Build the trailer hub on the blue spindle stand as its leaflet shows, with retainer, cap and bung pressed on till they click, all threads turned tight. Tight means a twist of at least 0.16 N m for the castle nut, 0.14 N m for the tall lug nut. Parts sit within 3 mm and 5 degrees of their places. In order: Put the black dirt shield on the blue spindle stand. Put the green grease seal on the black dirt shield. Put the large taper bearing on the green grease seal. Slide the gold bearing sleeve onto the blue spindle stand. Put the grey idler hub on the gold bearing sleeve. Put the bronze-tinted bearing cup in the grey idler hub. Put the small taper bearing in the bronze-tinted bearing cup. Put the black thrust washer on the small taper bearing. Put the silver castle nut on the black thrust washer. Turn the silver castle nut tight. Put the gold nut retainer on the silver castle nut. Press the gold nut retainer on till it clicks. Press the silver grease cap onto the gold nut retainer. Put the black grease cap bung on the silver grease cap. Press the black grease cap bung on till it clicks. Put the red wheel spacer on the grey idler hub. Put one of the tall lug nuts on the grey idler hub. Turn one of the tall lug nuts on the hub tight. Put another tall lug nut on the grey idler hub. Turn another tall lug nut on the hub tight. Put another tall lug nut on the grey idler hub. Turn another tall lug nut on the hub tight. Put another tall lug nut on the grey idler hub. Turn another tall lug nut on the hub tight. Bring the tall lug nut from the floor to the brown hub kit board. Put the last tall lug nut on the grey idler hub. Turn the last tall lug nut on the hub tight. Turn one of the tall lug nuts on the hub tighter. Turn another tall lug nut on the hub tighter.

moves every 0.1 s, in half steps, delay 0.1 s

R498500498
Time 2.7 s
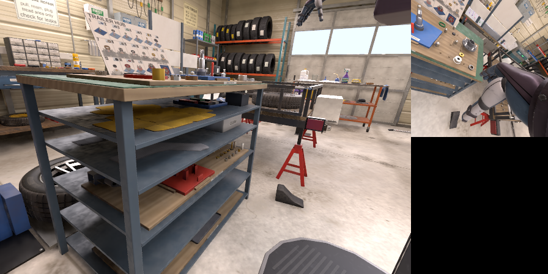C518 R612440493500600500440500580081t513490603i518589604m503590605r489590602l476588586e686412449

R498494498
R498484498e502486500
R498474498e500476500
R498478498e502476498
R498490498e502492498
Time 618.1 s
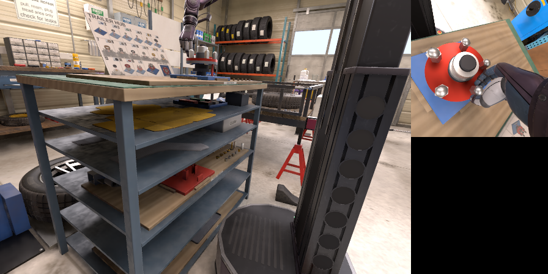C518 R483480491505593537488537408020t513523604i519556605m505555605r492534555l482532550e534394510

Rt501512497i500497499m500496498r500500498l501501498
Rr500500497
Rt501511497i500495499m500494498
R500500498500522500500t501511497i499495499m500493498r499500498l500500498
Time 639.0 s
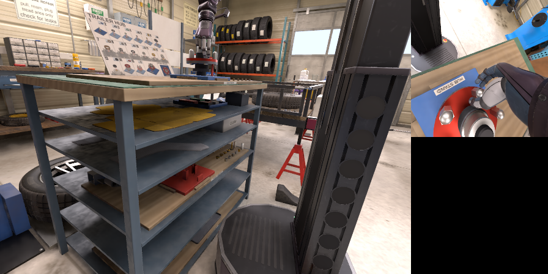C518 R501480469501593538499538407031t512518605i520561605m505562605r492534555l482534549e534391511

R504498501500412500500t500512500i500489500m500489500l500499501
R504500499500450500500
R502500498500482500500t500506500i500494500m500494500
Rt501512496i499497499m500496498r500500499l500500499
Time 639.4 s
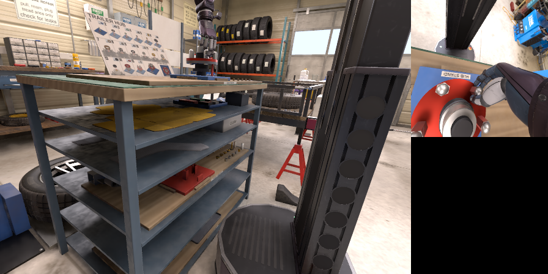C518 R501480469483593533541537417017t512524605i520553605m505555605r492534556l482533550e533391510

Rt503528487i498491496m500489494r500500497l501500498
Rt506539477i497483492m499482490
R501500496500516500500t505537478m499480489l501500498e498494500
R499498494502544500500t503537478i498483492m500479489r500500498l501500498
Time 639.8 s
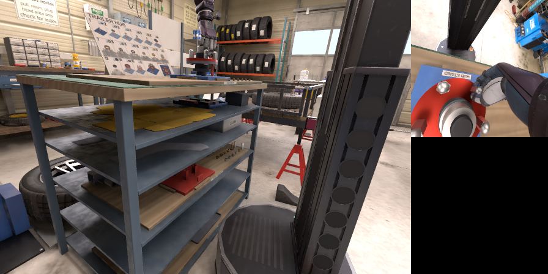C518 R501480470483593533542537417013t514528604i519551604m504555605r492534553l482533549e533391510

R497498493502570500500i498483493m501479489r500500498
R497498493502582500500i498484493r500500498l500500498
R497498493502568502500
Rt508537478i498488495m499477489r500500498l500500498
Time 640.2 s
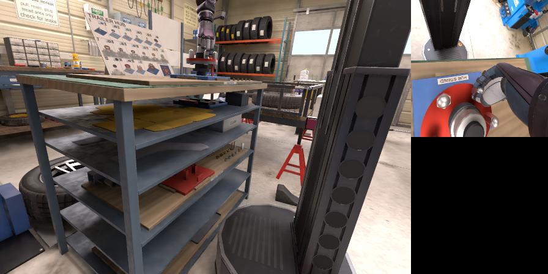C518 R502481470497593536510537407011t510528604i519548603m505556605r492534551l483533547e535391511

R497498493502514502500i497496498m499476488r500500498
Rt511536479i497497499r500500498l500501498
Rt511535480m498476488r500501498
R493498494504506501500t513534482i499497499m499477489
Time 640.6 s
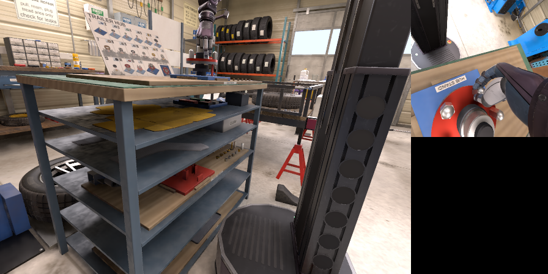C518 R502481469503593536494536407010t506528603i519544602m505557605r492533549l482533544e536391513

R493498494504530501500l500501499
R491498492504558501500t513533482m499478489r500501499
R490498492503578503500i499498499m499480491e510500508
R491498492502580500500t514532483m497478490
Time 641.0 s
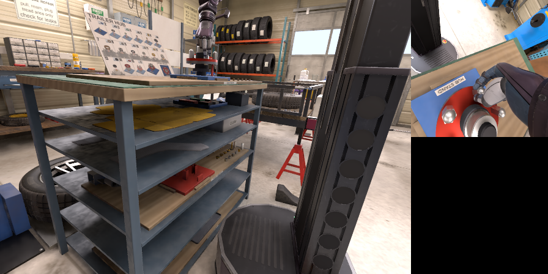C518 R502480469509593535479537409010t506528603i519544602m507557605r492535547l482534543e537391513

R491498494502556502500t517532484i499500500m495479491r499501500
Rt519531484m499475488
R493496492t520532483i499500500m505478489
R495496493504502501500
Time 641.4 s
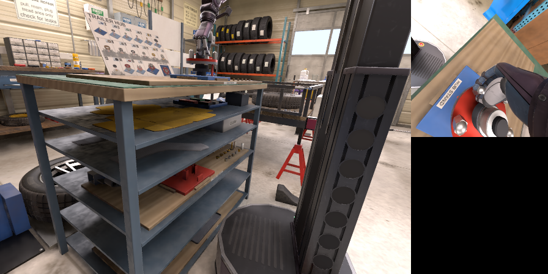C518 R502481469521593529448536423008t503529602i519543602m500557605r491536547l482535543e539392514

Rt521532482i499499499
hold
Rt512518494i499499500m505487495
Rt499500500i499500500m500499500
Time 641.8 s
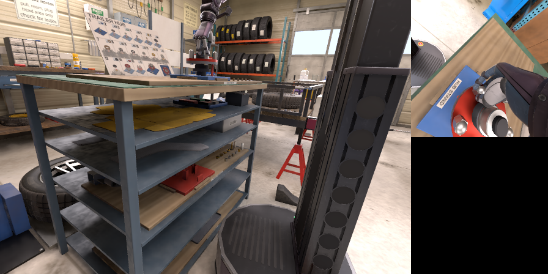C518 R502481469521593530447537423007t503530602i519543602m498556605r491536547l482535543e539392514

Rt500498500i500502500m499502500
Rt501497500i501505501m498504500
Rt505491500i501514502m500510500r500500501l500500501
R495498497t510490501i502518503m503507500r500499504l501498502
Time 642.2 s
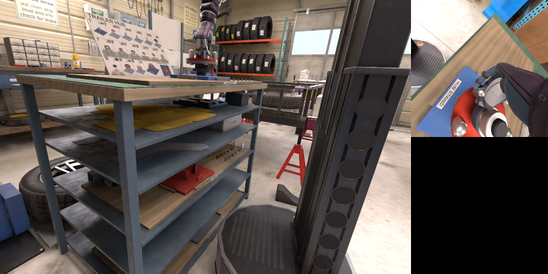C518 R502480468521593530447537424016t501524603i519545602m497559605r491536547l482535543e538392514

Rt513492501i500516502m505502500r500499503l500499504
Rt509497501i500507501m504497500r500499505l500499503
R502484498t503501501i499501501m504497501r500499504
R502456498m503498500r500499504l500500501
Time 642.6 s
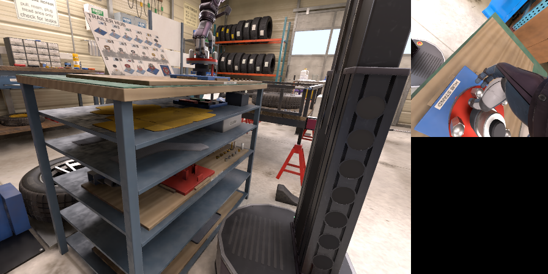C518 R501480468521593531447537424035t513515604i520562605m502562605r491534552l482533547e538392514

R502428500500504500500i500499500r500500502l501500501
R500416508500514500500m501500500l501500501
R498422520500524500500r500500501l501500501
R496444528500532500500l500500501
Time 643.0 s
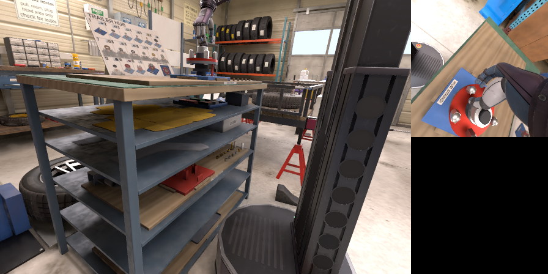C518 R501467469522593529443537427032t513517605i520561605m505561605r491534555l482533548e541386517

R497468532500536498500l500500501
R497482534500540498500l500500502e523486515
R497490534500540498500e522490513
R495492534500540500500e524492513
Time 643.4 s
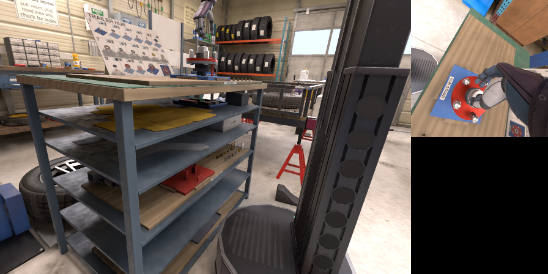C518 R501461476529593523427537443032t513517605i520561605m505562605r491534556l482533550e546382521

R495494534500540500500
R497498534502540500500
R496500536502540500500
R497500534500538500500
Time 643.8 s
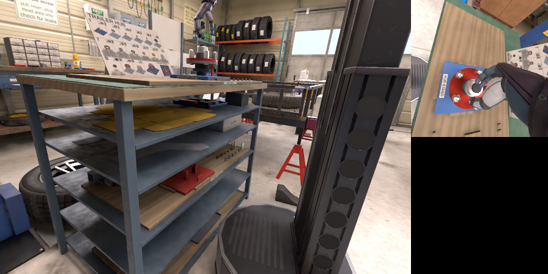C518 R500460482535593515415538464032t513517605i520561605m505562605r491534556l482533550e550381523

R497500534500540500500
R497502534500540500500
R497504534502540500500
R497506534502538500500
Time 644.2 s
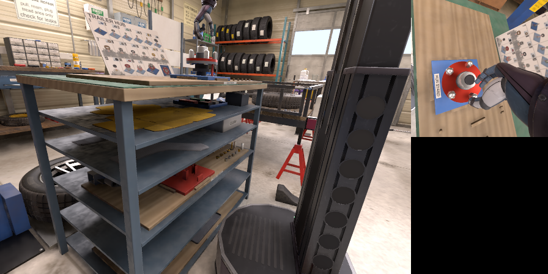C518 R499461489537593505408538487032t513517605i520561605m505562605r491534556l482533550e554382525

R497514534500538500500
R497528534500538500500
R498546526500530500500e500518498
R499560512502518500500e488526491
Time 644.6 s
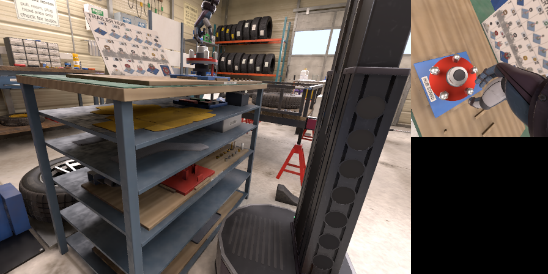C518 R499464496537593496408538510032t513517605i520561605m505562605r491534556l482533550e556383525

R500554502e486522491
R500530498
hold
hold
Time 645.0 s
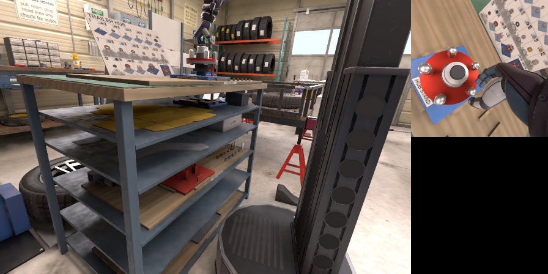C518 R498473497537593494409538515032t513517605i520561605m505562605r491534556l482533550e554387524

hold
R503510495500508502500
R505522495498516502500
R505536495
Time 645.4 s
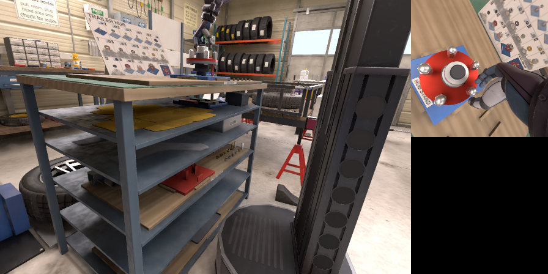C518 R499474497536593493409537517032t513517605i520561605m505562605r491534556l482533550e554388524

R503538497500506500500t500506500i500495500m500494500
R501528496t500512500i500489500m500488500
Rt500506500i500495500m500496500
Rt501512497i499495499m500495498r500500499l500500499
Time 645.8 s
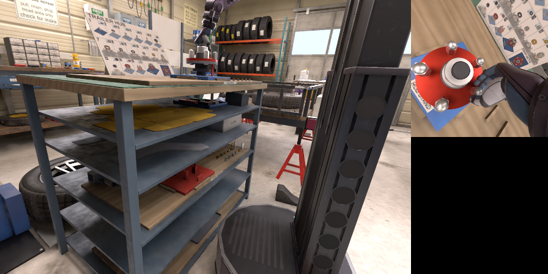C518 R499480496536593491410537521018t513523605i520554605m505554606r491534556l482533550e553392523

Rt502524490i498491496m500491494r500500497l500500498
Rt502526489i498490496m500488494l501500498
R498498498500506500500t501518493i499494498m500490496l501501498
R498498500500530500500t501522491i499493498m499487495r500500498l501501498
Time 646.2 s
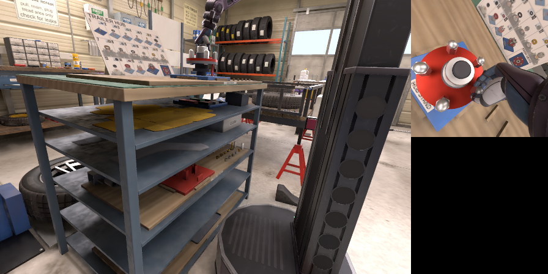C518 R499480496536593491410537521014t514526604i519551604m505555605r491534553l482533548e553392522

R498498502500558500500t502526488i499491496m499485493r500500498
R498498502500578500500t502529485i499489495m499483492r500500498l500500498
R500498502498578498500t503533483i498488495m500482491r500500498l500500498e497512495
R500498502498554498500t502528486i499491497m501484492r500500498
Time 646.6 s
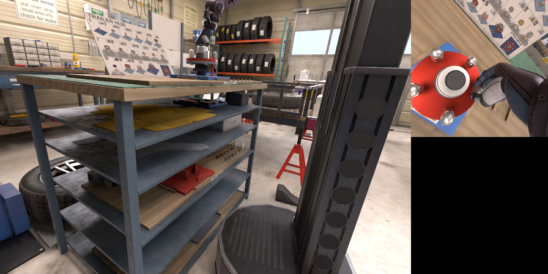C518 R499480496530593479423537553012t514527604i519550603m503555605r492534551l482534546e554394522

Rt501526487r500501498l500500498
Ri499492497r500501498
Rt501530484i498491496m501482491l500501498
Rt502533481i498489495m500480490r500501498
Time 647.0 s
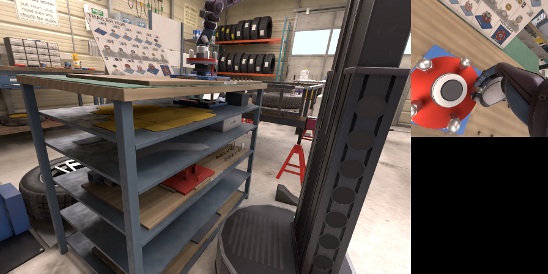C518 R499480497526593474434537565012t514527604i520549603m504555605r492535548l482534544e553395522

R498498500500516500500t503535480i497488495m499479489
R498498500498544500500i497489495r500501499
R500498502498570500500t505536479
R501498504498580498500e491508494
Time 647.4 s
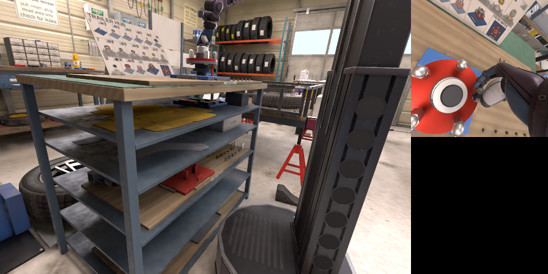C518 R498480496518593468451537579013t510527604i519549603m507556605r492536547l482535543e553396521

R501498504498566498500
R500498502498538498500
Rt509536479
hold
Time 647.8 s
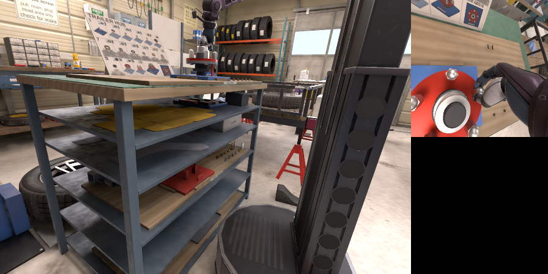C518 R498480497509593465476536590013t509527603i519548603m507556605r492536547l482535543e552397520

hold
R500498500t504520492i499495498m498488495
Rt499500500i500499500m501500500
Rt499498500i500502500m501502500
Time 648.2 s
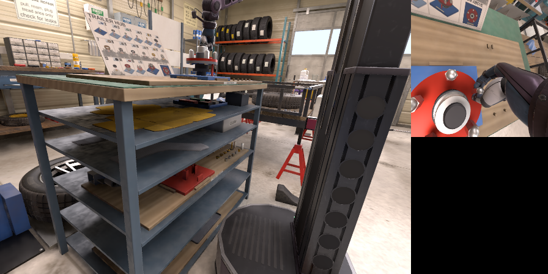C518 R498480497509593465477536590013t510526604i519549603m506555605r492536547l482535543e552397520

Rt499497499i500504500m501505500
Rt500492499i500510501m500508500r500500501l500500501
Rt502492500i501509502m499504500r500499505l500498504
Rr500499504l500499503
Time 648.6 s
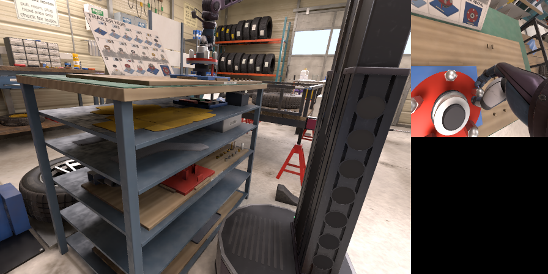C518 R498480497509593464477537590027t510519603i519556604m507562605r492535548l482535543e552397520

Rt502499501i501503501m499499500l501499505
Rr500498503
Ri500502500l501499503
Rr500499502
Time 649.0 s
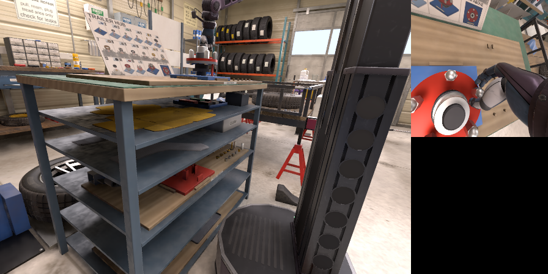C518 R498480497509593464477538590032t512517604i520561605m506561605r492533553l482533549e552397520

Rr500500501l500500501
hold
R500500498500496500500r500501501
R502500498500474500500
R505500497500452500500t501506500i500495500m500495500r500501501
R505500497500458500500t501512500i500489500m500489500
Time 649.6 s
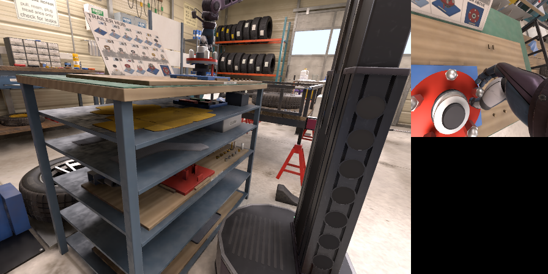C518 R498480497513593464468538587031t512517604i520561605m506561605r492534555l482533550e553397521

Ri500489500m500489500
Rt501510498i500496499m499496499
Rt502524490i499493497m499490495r500500498l500500498
Rt504537479i498486493m499483490
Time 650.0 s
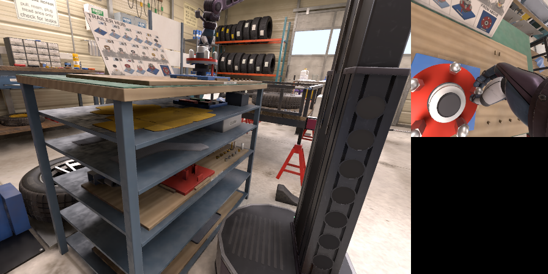C518 R499480497517593467456538582017t513524605i520552605m506554606r492534555l482533550e553396521

R500500498500504500500t503529485i498490495m499485492r500500498l501500498
R500498500500528500500m499484492r500500498l501500498
R500498502500556500500t502527487i498491497r500500498e493504494
R502498502498576500500t502528486r500500498l500500498
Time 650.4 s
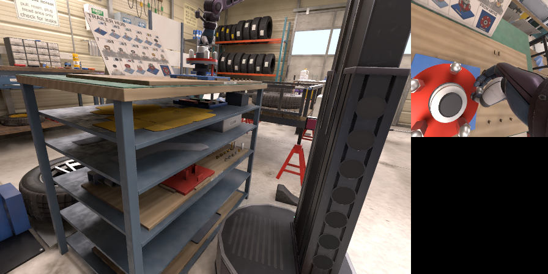C518 R499481497514593466465537586014t514527603i520551603m505555605r492534552l483533547e552397521

R502498502498578500500t503532483i498489496m499482491r500500498l500500498e489502494
R502498502498554500500t505535480i497488495m498480490r500500498
Rm498480489r500500498l500500498
Rr499500498l500501498
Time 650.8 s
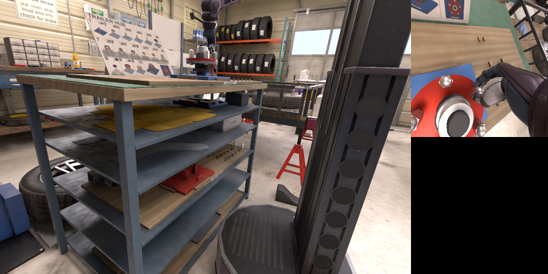C518 R499481497499593463501537593013t512527603i520550604m506556605r492534550l482533545e551398520

Rr499501498
Rt502532481m503481490
R504498501498516500500t499531482i500487494r500501499l500501499
R504498501498544502500e488490497
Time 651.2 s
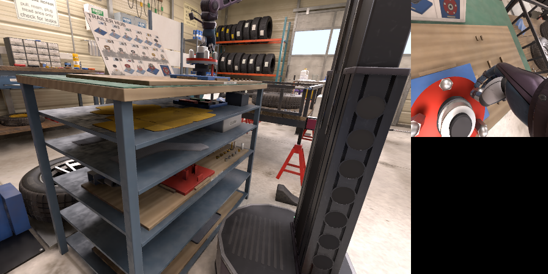C518 R498481497499593463503537593010t518529603i518550603m502554604r491534548l482534543e551398519

R502498500498570502500t495530484i499491496m498483492r500501499e478484495
R502498502500580502500t496534480m497481491e478482495
R502498502500566500500t499535480r500501500
R503498503498538502500i498494498m497480490r500501500
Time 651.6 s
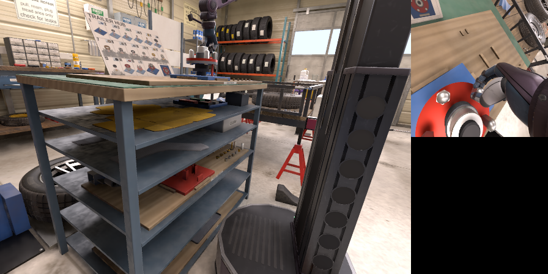C518 R498481498486593466536537586012t513527603i520547602m507555604r492535547l482535542e547396518

Rt505534480i499496499
hold
Rt508535480m494479489
Rt506527487i499498499m495482492
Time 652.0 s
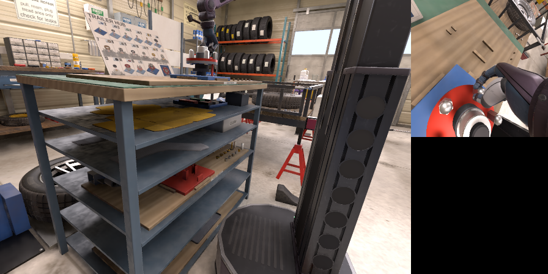C518 R498481498480593469550537578011t509527603i519545602m510556604r492536547l482535542e546396518

Rt502510497i500500499m499494498
Rt499499500i500502500m502501500
Rt498497500i500504501m502503500
Rt499496499i500505501m502506500
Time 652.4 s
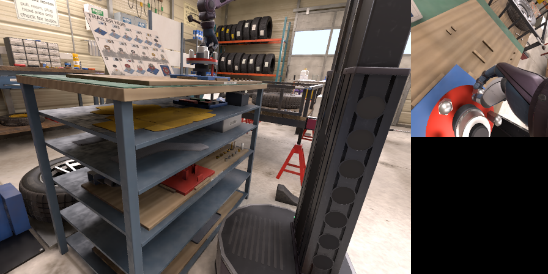C518 R498481498480593469550537578013t510525604i519545602m509556604r492536547l482535542e547396518

Rt501492500i501510502m499507501r500498502l500499503
Rt502493500i501510502m497503501r500498505
Rt503495501i501509502m497500501r500499504l500499505
Rt502499501m497499501r500500502l500499502
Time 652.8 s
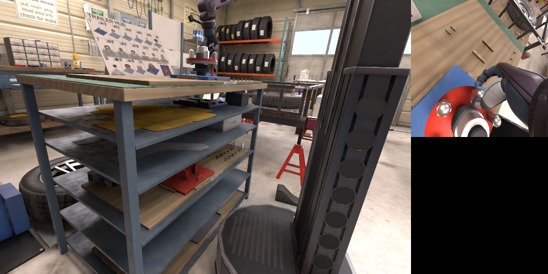C518 R499480498480593468550538578029t511517604i520555604m509562605r492534549l482534545e547396518

Rt501501501i500503501r500500502l500500501
Rl500500501
hold
Rr500500502
Rl501500501
